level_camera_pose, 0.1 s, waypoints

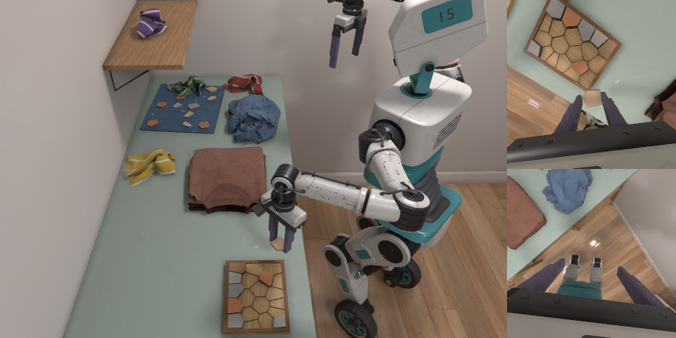R 333 686 1374, 0 100 0, 71 0 70, 128. L 81 962 747, -1 100 0, -69 0 73, 45. Base. Camera 1060, 0 67 74, 100 0 0
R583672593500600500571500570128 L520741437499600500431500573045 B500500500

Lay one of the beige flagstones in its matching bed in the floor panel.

L511744421499600500432499573035
